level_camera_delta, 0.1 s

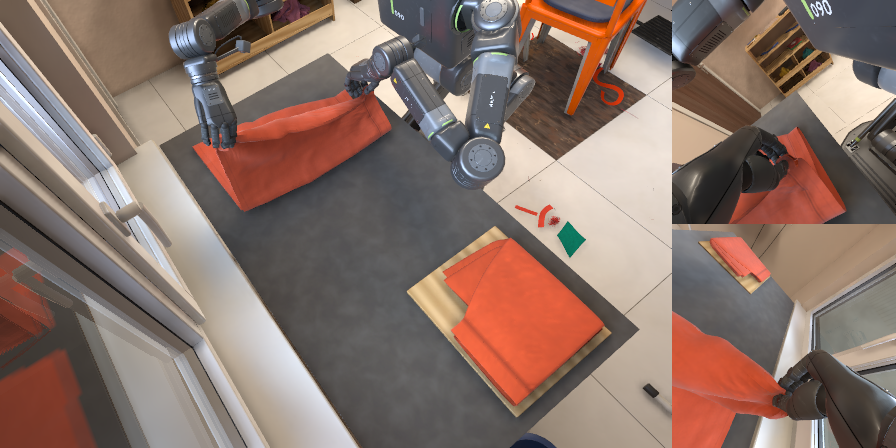R -314 774 689, -18 98 -11, 48 -1 -88, 0, tips 17 40 125, 22 55 127, 5 49 126, -12 47 122, -28 49 109. L 19 879 921, 0 100 0, 61 0 -80, 0, tips 15 -58 119, 22 -69 125, 3 -71 124, -13 -68 122, -28 -70 110. Base. Camera 1009, -7 86 51, 100 8 0

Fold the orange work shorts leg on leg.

R490513511500499501500t501525489i498484493m500491495r500501500l500500500 L496507506499501500500t505475481i498521493m501510497r500500500l500500500 B500500500
